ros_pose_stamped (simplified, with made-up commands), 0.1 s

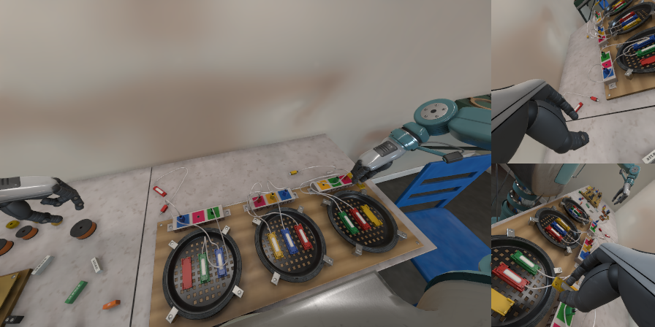R 356 -443 114, 0 0 -100, 6 100 0, 4, tips 15 34 124, 16 61 126, 6 45 63. L 438 329 169, 0 -1 -100, -50 86 0, 14, tips 15 -26 124, 15 -67 126, 6 -44 74. Base. Head -16 48. Camera 161 -22 525, 64 -18 -74, -27 -96 0
right_pose: {position: {x: 0.3564, y: -0.4430, z: 0.1143}, orientation: {x: 0.030, y: 1.000, z: -0.002, w: 0.001}}
right_gripper: {position: 0.0040}
right_thumb: {thumb_x: 0.0153, thumb_y: 0.0338, thumb_z: 0.1243}
right_index: {index_x: 0.0163, index_y: 0.0610, index_z: 0.1255}
right_middle: {middle_x: 0.0062, middle_y: 0.0446, middle_z: 0.0629}
left_pose: {position: {x: 0.4380, y: 0.3289, z: 0.1691}, orientation: {x: 0.260, y: -0.966, z: 0.003, w: 0.000}}
left_gripper: {position: 0.0139}
left_thumb: {thumb_x: 0.0148, thumb_y: -0.0265, thumb_z: 0.1245}
left_index: {index_x: 0.0150, index_y: -0.0671, index_z: 0.1256}
left_middle: {middle_x: 0.0063, middle_y: -0.0435, middle_z: 0.0743}
base: {forward: 0.0000, left: 0.0000, turn_left: 0.000}
head: {pan: -0.277, tilt: 0.836}

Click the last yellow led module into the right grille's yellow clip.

right_pose: {position: {x: 0.3136, y: -0.4620, z: 0.1022}, orientation: {x: 0.017, y: 1.000, z: -0.002, w: 0.001}}
right_gripper: {position: 0.0000}
right_thumb: {thumb_x: 0.0161, thumb_y: 0.0439, thumb_z: 0.1214}
right_index: {index_x: 0.0176, index_y: 0.0504, index_z: 0.1223}
right_middle: {middle_x: 0.0061, middle_y: 0.0447, middle_z: 0.0629}
left_pose: {position: {x: 0.4381, y: 0.3290, z: 0.1691}, orientation: {x: 0.260, y: -0.966, z: 0.002, w: 0.000}}
left_gripper: {position: 0.0134}
left_thumb: {thumb_x: 0.0153, thumb_y: -0.0269, thumb_z: 0.1239}
left_index: {index_x: 0.0156, index_y: -0.0670, index_z: 0.1251}
left_middle: {middle_x: 0.0062, middle_y: -0.0436, middle_z: 0.0744}
head: {pan: -0.274, tilt: 0.836}
